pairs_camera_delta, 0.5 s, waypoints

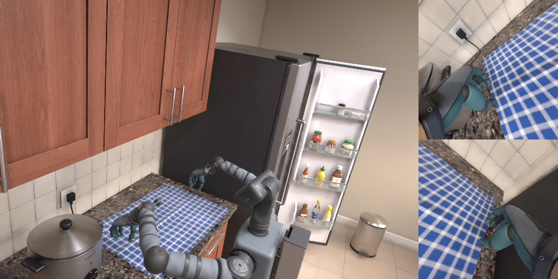R -79 274 1800, -17 92 36, -85 -32 42, 38, tips 15 20 125, 21 73 125, 4 73 125, -13 73 121, -28 76 109. L -359 411 1320, -17 92 36, 86 32 -40, 37, tips 15 -21 124, 21 -73 125, 4 -73 125, -13 -74 122, -28 -75 109. Camera 1886, 14 -93 -35

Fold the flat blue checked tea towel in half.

R: position x=-13 y=+63 z=+27 rotation rx=-0.9 ry=+0.0 rz=-2.1 grip=-1 thumb thumb_x=+0 thumb_y=+0 thumb_z=+0 index index_x=+0 index_y=+0 index_z=+0 middle middle_x=+0 middle_y=-1 middle_z=+0 little little_x=+0 little_y=+0 little_z=+0 | L: position x=-15 y=+64 z=+25 rotation rx=-1.1 ry=+1.4 rz=-1.4 grip=-1 thumb thumb_x=+0 thumb_y=+1 thumb_z=+0 index index_x=+0 index_y=+0 index_z=+0 middle middle_x=+0 middle_y=+0 middle_z=+0 ring ring_x=+0 ring_y=+0 ring_z=+0 little little_x=+0 little_y=+0 little_z=+0
